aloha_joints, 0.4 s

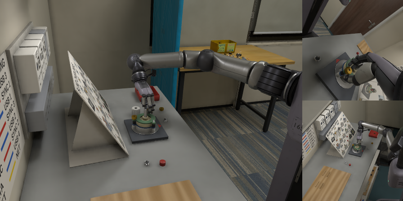R joints 111 87 65 59 -44 -99 -105, 370 -480 74, 3 13 -99, 18 98 13, 26, tips 12 20 104, 20 59 106, 5 59 105, -8 34 55. Torso joints 657. Base. Camera 872 263 546, -51 -74 -43, -83 56 4
[1.929, 1.510, 1.130, 1.033, -0.763, -1.733, -1.836, 0.33, 0.012, 0.020, 0.104, 0.020, 0.059, 0.106, 0.005, 0.059, 0.105, -0.008, 0.034, 0.055, 0.657, 0.000, 0.000, 0.000]

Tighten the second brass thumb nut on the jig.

[1.931, 1.513, 1.130, 1.038, -0.772, -1.731, -1.827, 0.22, 0.012, 0.024, 0.104, 0.020, 0.053, 0.106, 0.005, 0.054, 0.105, -0.008, 0.034, 0.055, 0.657, 0.000, 0.000, 0.000]
